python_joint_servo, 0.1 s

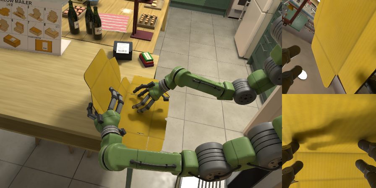R joints -15 -17 38 84 22 -70 -74, 586 -44 809, 68 24 -69, -32 95 1, 91, tips 18 -54 147, 18 53 147, -18 53 147, -18 -53 147. L joints 19 13 26 58 113 -90 -105, 668 146 960, 55 -83 -4, 63 45 -64, 90, tips 19 53 147, 18 -53 147, -18 -53 147, -18 53 146. Torso joints 654. Base. Camera 401 627 1538, 18 -69 -70, -94 -33 9
right.servo_j([-0.270, -0.290, 0.657, 1.474, 0.391, -1.216, -1.296])
right.gripper.move(0.091)
right.move_thumb(0.018, -0.054, 0.147)
right.move_index(0.018, 0.053, 0.147)
right.move_middle(-0.018, 0.053, 0.147)
right.move_ring(-0.018, -0.053, 0.147)
left.servo_j([0.333, 0.224, 0.452, 1.018, 1.965, -1.578, -1.841])
left.gripper.move(0.090)
left.move_thumb(0.019, 0.053, 0.147)
left.move_index(0.018, -0.053, 0.147)
left.move_middle(-0.018, -0.053, 0.147)
left.move_ring(-0.018, 0.053, 0.146)
torso.move(0.654)
base.move(0.000, 0.000, 0.000)

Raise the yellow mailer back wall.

right.servo_j([-0.279, -0.278, 0.623, 1.438, 0.352, -1.177, -1.289])
right.gripper.move(0.076)
right.move_thumb(0.021, -0.050, 0.147)
right.move_index(0.018, 0.052, 0.148)
left.servo_j([0.343, 0.223, 0.474, 1.040, 2.003, -1.745, -1.824])
left.gripper.move(0.085)
left.move_thumb(0.019, 0.048, 0.147)
left.move_index(0.018, -0.054, 0.147)
torso.move(0.652)
